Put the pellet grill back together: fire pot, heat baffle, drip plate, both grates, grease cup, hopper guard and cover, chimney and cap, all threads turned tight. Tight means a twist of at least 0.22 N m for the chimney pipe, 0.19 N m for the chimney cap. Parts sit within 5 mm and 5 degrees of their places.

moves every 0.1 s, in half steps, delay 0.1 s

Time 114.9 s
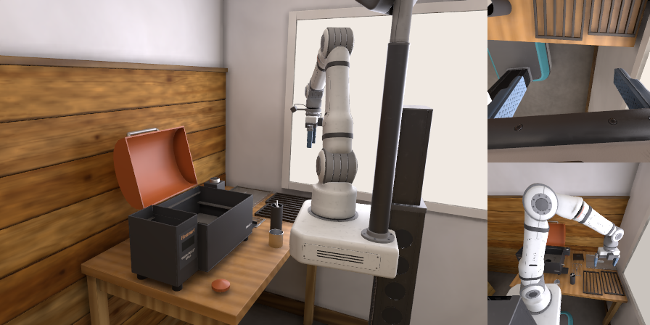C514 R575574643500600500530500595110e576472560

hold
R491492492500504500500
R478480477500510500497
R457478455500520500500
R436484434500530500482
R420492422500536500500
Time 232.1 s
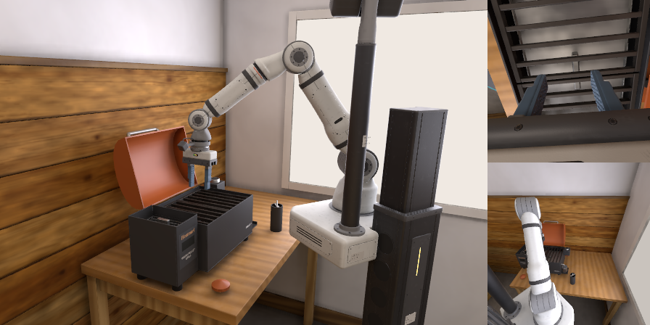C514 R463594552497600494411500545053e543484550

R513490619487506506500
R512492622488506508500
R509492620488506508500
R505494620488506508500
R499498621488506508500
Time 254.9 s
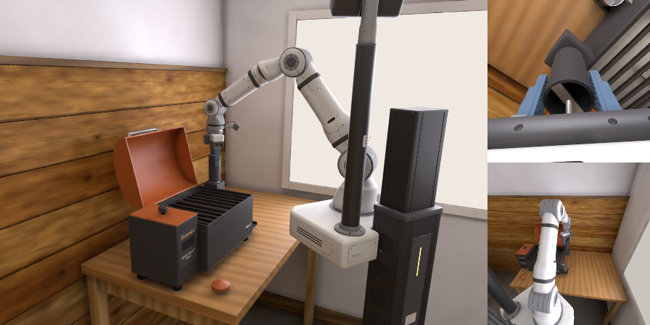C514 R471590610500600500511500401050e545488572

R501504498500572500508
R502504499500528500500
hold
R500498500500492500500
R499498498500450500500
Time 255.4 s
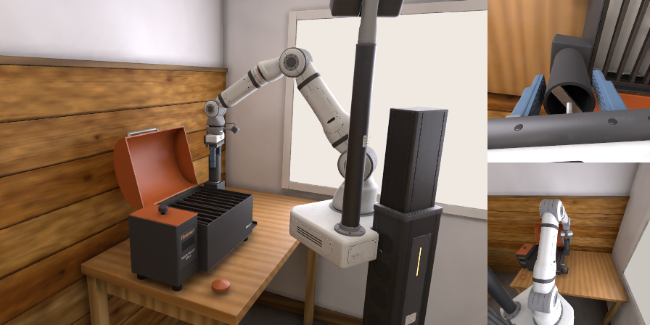C514 R471591610500600500481500402058e545488572

R498498499500406500500
R500500500500386500500
R500500500500382500500
R500500500500380500500
R500500500500380500500
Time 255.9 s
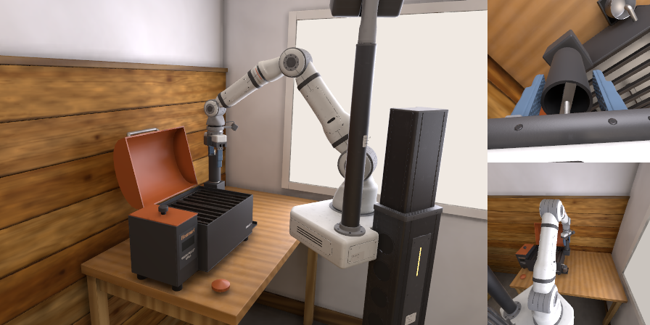C514 R471591610500600500572500430058e544488572

R500500500500380500500
R502498499500380500500
R500498500500380500500
R500500500499380498500
R500500500499380498500
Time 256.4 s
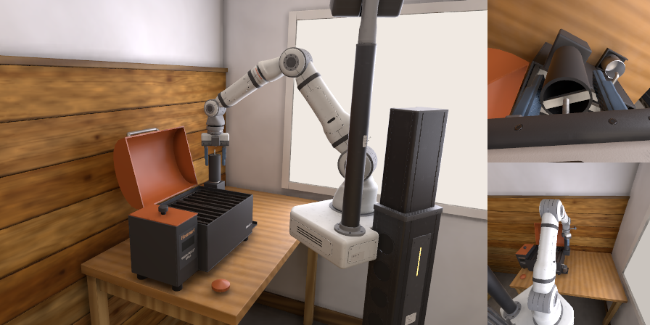C514 R471591610501600500594499533058e544488572

R500500500500380500500
R502500499500380500500
R502500499500380500500
R500500500500380500500
R500498500500380500500
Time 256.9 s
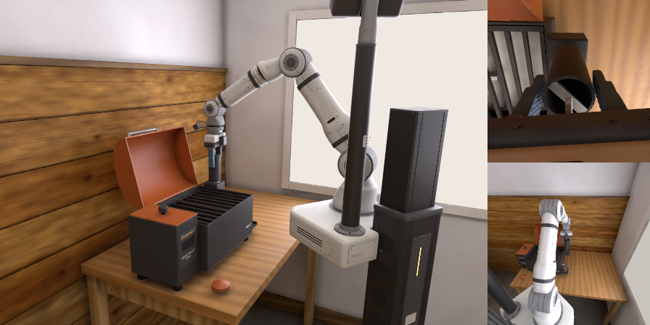C514 R471591610501600500512500599058e544488572

R500498500502380499500
R500500500502380499500
R500500500499382498500
R501500502499382498500
R501500502500380500500
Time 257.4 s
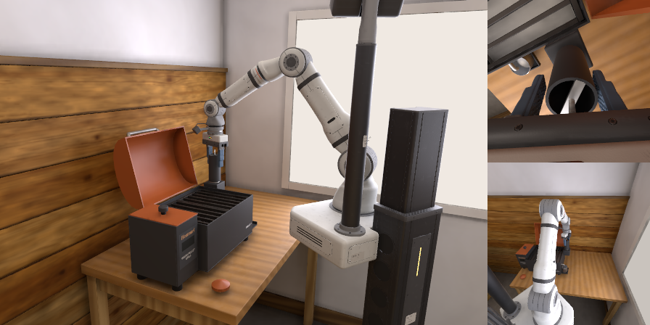C514 R471591610501600501417500556058e544488572

R500500500500380500500
R499498498500380500500
R500500500500380500500
R500500500500380500500
R500500500500388500500
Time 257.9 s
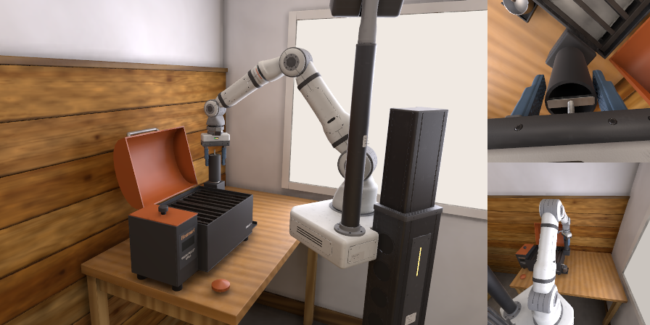C514 R471591610500600501413500450058e545488572

R499500498500430500500
R500498500500474500500
R500498500
hold
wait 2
R500500500500500500460
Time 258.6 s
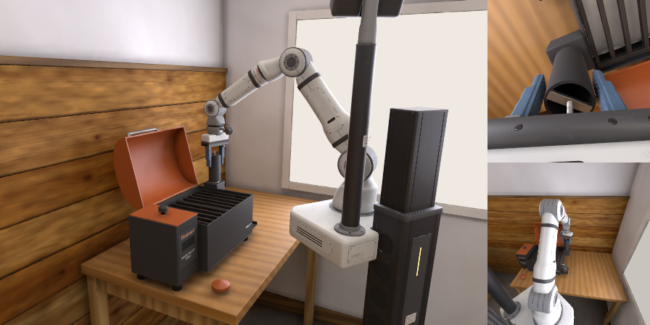C514 R471591610500600500433500426058e545488572

R500500500500500500460
R500500500500500500460
R502500499500500500460
R502500501500500500490
R502500501500500500490
R502500501500526500490
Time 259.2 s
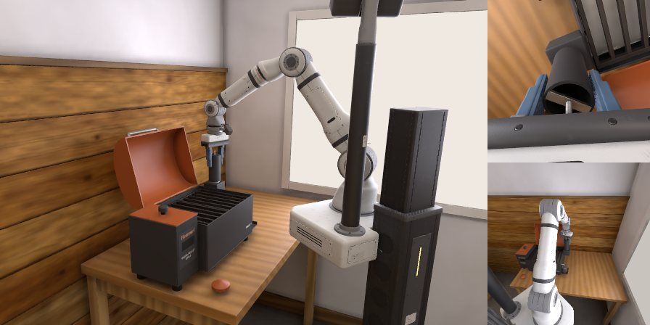C514 R471591610500600500433500426050e544488572

R502500501500574500500
R502500501500608500500
R502500501500620500500
R502500501500622500500
R505500503500624500500
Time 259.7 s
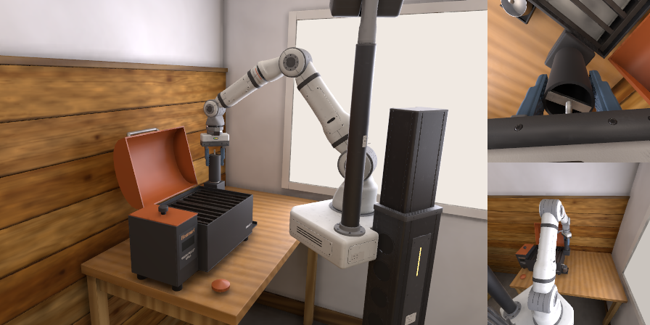C514 R470591610500600501400500495050e544488572

R505500503501622502500
R505500503501622502500
R507500502501622502500
R507500502501622502500
R508500500502624501500
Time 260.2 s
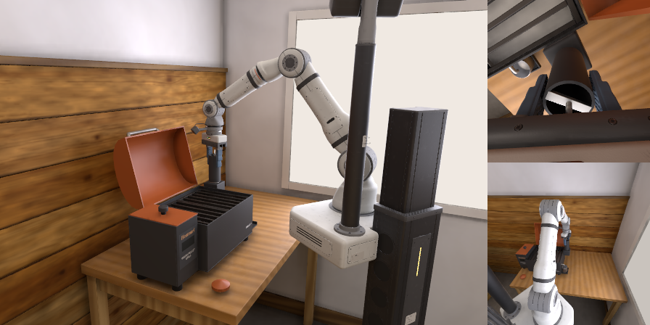C514 R470591610501600500451500587050e544488572

R508500500502624501500
R508500500502622501500
R508500498502622499500
R508500498502622499500
R508500498502622499500
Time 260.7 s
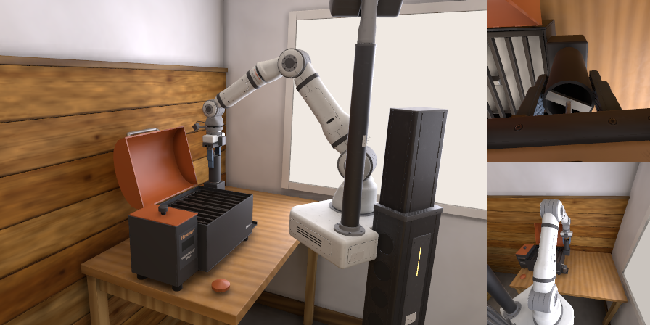C514 R470591610501600500548500588050e544489573

R507500496502622499500
R507500496502622499500
R507500496502622499500
R505500494502622499500
R505500494500622500500
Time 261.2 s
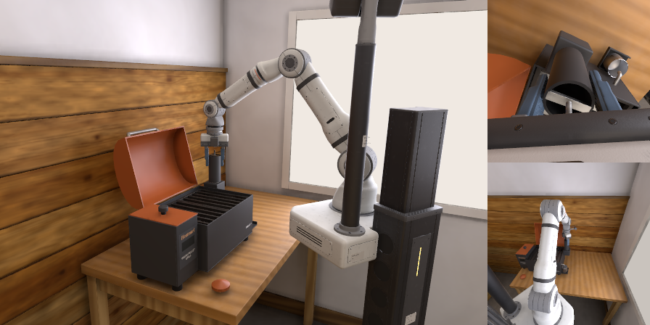C514 R471591610500600499599500485050e544488573

R503500495500622500500
R503500495500622500500
R503500495500622500500
R501500498500622500500
R501500498500622500500
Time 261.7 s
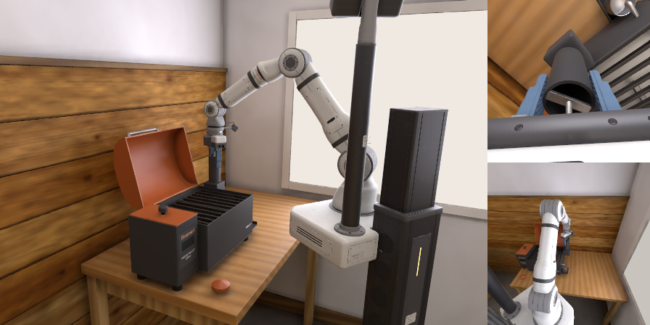C514 R471592610500600500530500405050e544488572

R501500498500596500510
R502500499500548500508
hold
hold
hold
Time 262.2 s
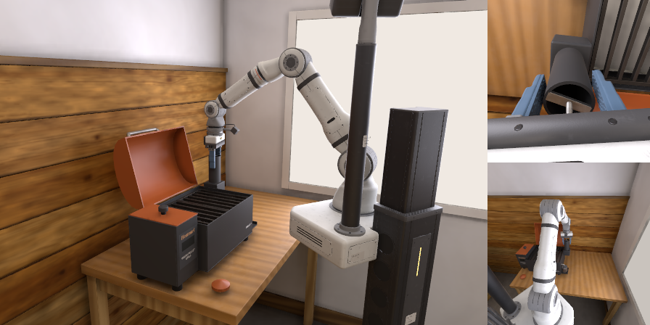C514 R471592610500600500475500403058e544488572

hold
R499498498500474500500
R499498498500430500500
R500500500500398500500
R500500500500388500500
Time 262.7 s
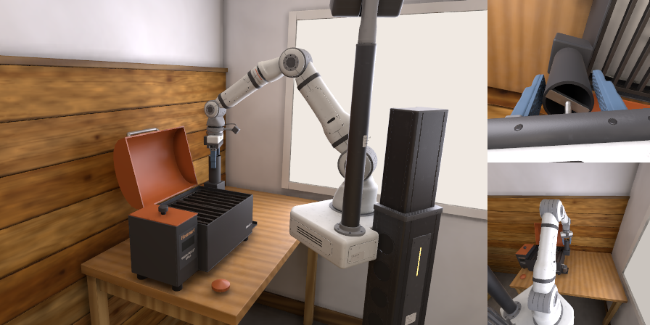C514 R471592610500600500509500400058e544488572

R500500500500388500500
R500500500500388500500
R500500500500386500500
R500500500500386500500
R500500500500386500500
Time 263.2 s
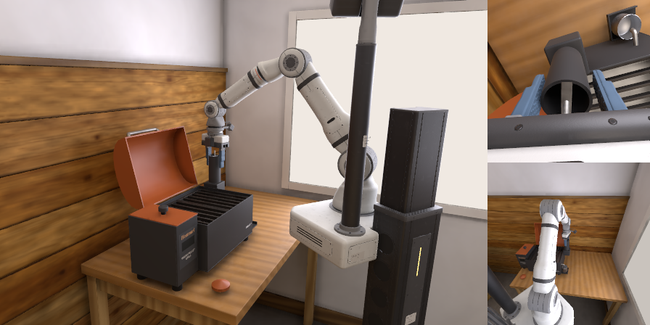C514 R471592610500600500586500448058e544488572

R500498500502388499500
R500498500502412499460
R502500499499456498460
R502500499499488498460
R500500500500500500460
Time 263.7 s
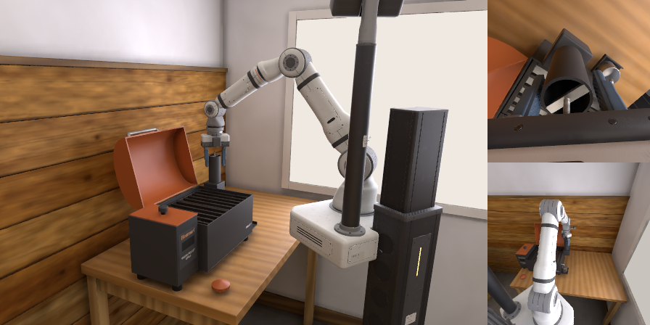C514 R471592610501600500596499528051e544488572

R504500501500502500490
R504500501500502500490
R504500501500520500490
R504500501500552500500
R504500501500576500500
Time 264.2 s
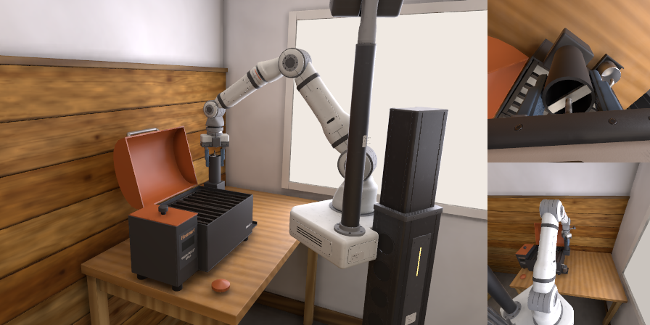C514 R471592610500600500598500518050e544488572

R504500501500584500500
R504500501500586500500
R505500503500586500500
R507500502500580500500
R507500502500572500500
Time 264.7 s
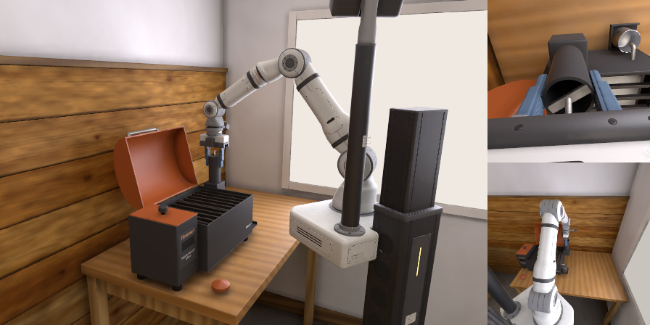C514 R470592610500600500588500453050e544488572

R506500500500568500500
R506500500500568500500
R506500498500554500500
R506500498500528500490
R506500498500512500490
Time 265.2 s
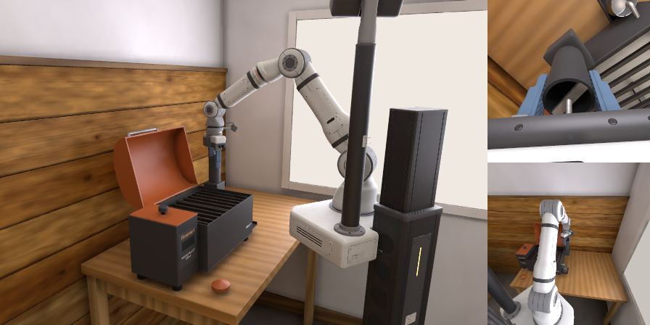C514 R470592610500600500550500413049e544488572

R504500499500506500490
R504500499500506500500
hold
hold
R504500499500506500521
hold
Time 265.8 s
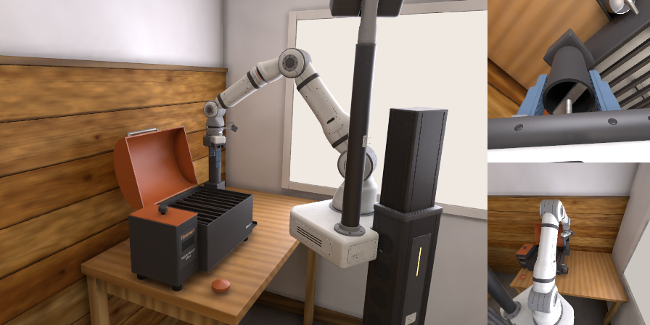C514 R471592610500600500547500412058e544488573

hold
hold
R500486500
R502462499
R501442498
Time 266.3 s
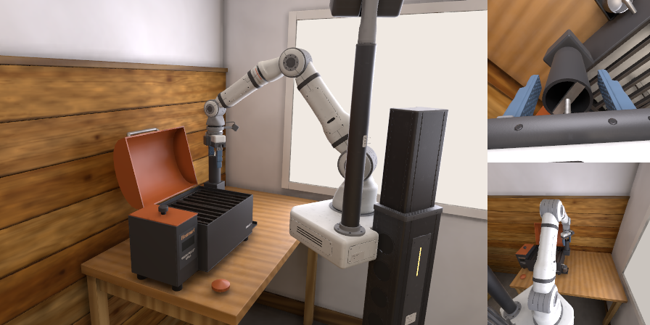C514 R471588610500600500545500411070e545487572

R501434498
R498442488500492500500
R494460473500478500500
R491480449500462500500
R491494428498448501500
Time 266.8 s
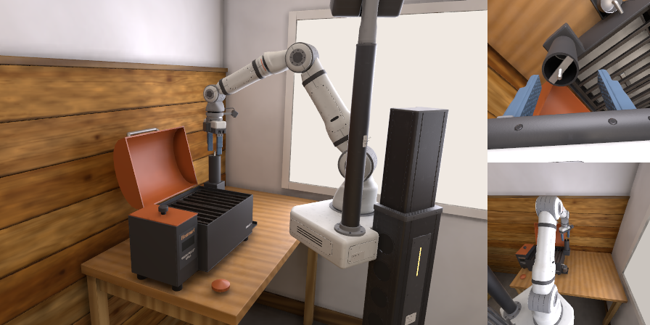C514 R470576604500600500558500419070e549483567

R492506412498440501500
R496514403499434502500
R500522396498432501504
R506526389500432500500
R509530386500432500506
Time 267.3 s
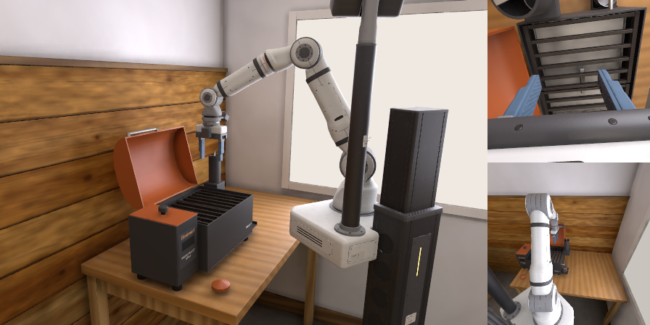C514 R470580578500600499594500467070e551480557

R515534385500434500500
R517538384500436500500
R519540385500436500500
R522542387498436499503
R520544387498436499500
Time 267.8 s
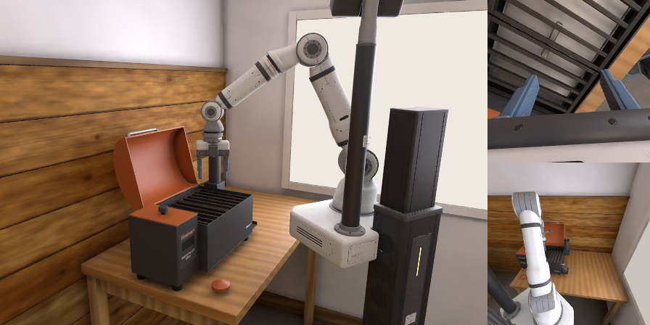C514 R475590547500600499596500527079e552479546

R519548390500436500500
R517552390500436500500
R517554390498436501500
R516560393498436501500
R513564398500436500500
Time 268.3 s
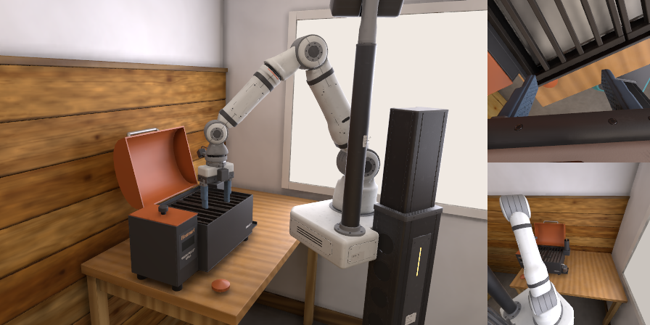C514 R480603520501600500568500573079e548482536

R510572403500436500500
R506580410500440500500
R505588419498446501500
R503594434498456501500
R503596455499470502500
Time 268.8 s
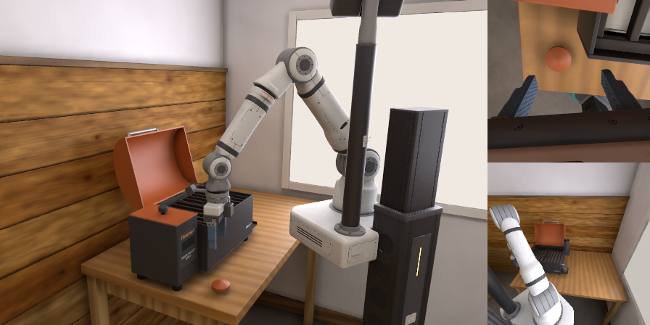C514 R483627495501600501516499599079e535495518

R501584475499482502500
R501562489500492500500
R501538498500498500500
hold
R500502500
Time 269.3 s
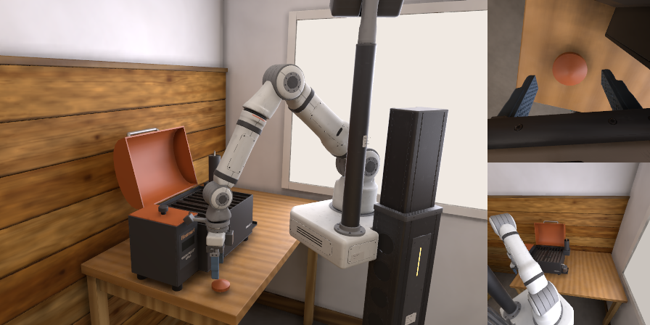C514 R483642491500600500508500600079e528504512

hold
hold
R506522500500496500500
R513546500500494500500
R511560501
R504558501498498501500
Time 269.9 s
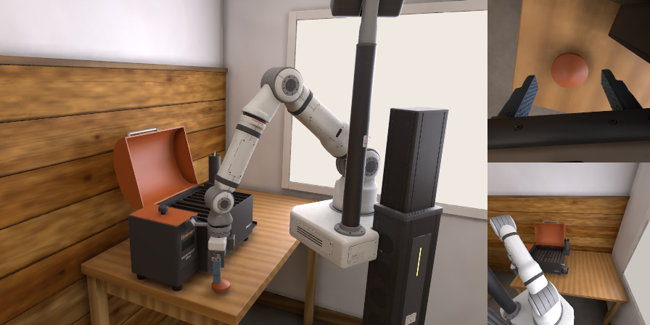C514 R485648491500600500505500600079e524508510

R502544499
R500530500
R500514500500500500500
R500504500
hold
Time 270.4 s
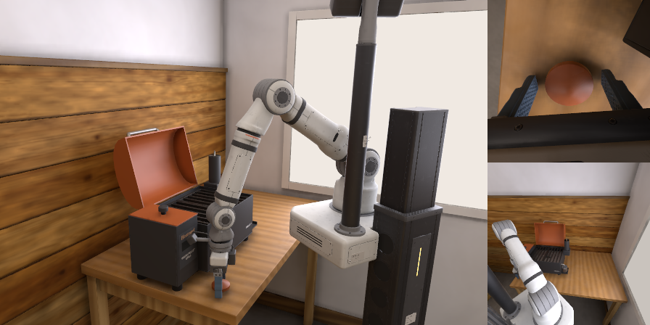C514 R485657491500600500505500600079e521514509

R500500500500500500460
R500500500500500500460
R500500500500500500460
R500498500500500500460
R500498500500500500460
R500500500500500500460
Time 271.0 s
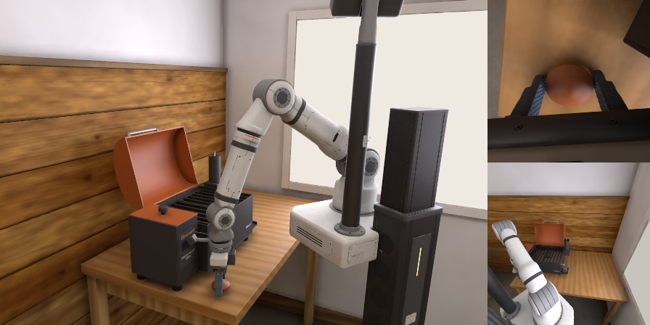C514 R485657491500600500505500600055e521514509

R500500500500500500490
R500500500500500500490
R500500500500500500490
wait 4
R501476502
R501450502
R502420506500496500500
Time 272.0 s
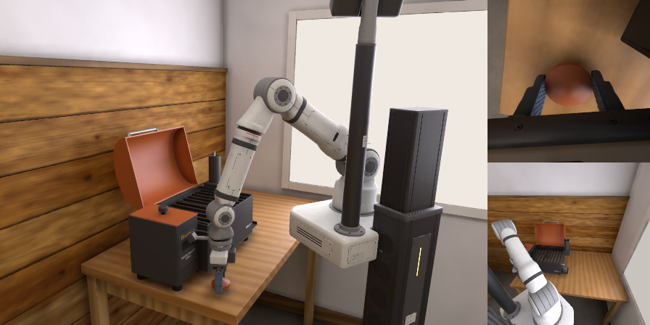C514 R485652491500600500505500600054e523510510

R506400513500492500500
R509386524500482500500
R514384538500472500500
R516390552502462499500
R518398566502454499500
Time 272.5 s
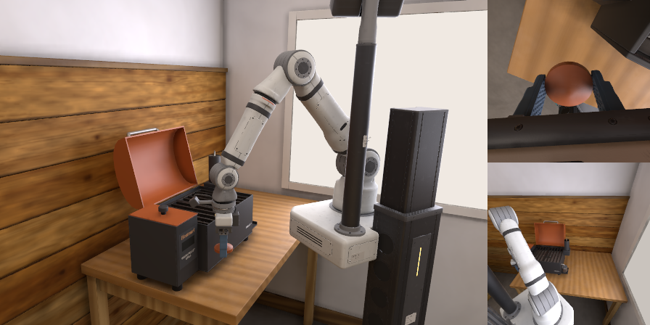C514 R487623499499600500484500599054e540490521

R518410580500444500500
R516418593500438500500
R512426601502434499500
R507432605502432499500
R500440609502434499500
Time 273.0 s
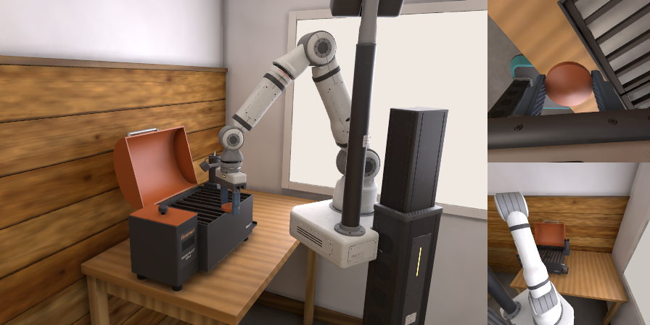C514 R491601524500600499433501574054e557477537

R490444612502434499500
R484448613502434499500
R481452615502434501500
R475456616502434501500
R473458617502436499500
